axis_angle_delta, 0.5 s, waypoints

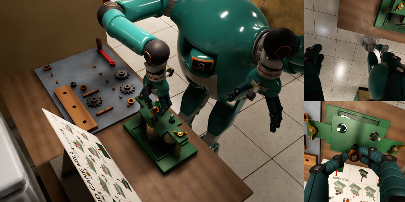R 451 67 201, -1 0 -100, -14 99 0, 20, tips 0 -20 145, 12 16 146, -12 19 146. L 323 332 306, 0 0 -100, 0 -100 0, 126, tips 0 75 145, 12 -74 147, -12 -74 147. Base. Camera 926 521 928, -49 -48 -73, -72 70 2

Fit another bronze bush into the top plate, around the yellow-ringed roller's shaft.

right position: 0.0 0.0 -1.3; gripper: 0.5; thumb: 0.0 1.0 -0.4; index: 0.0 -0.7 -0.2; middle: 0.0 -0.9 -0.3
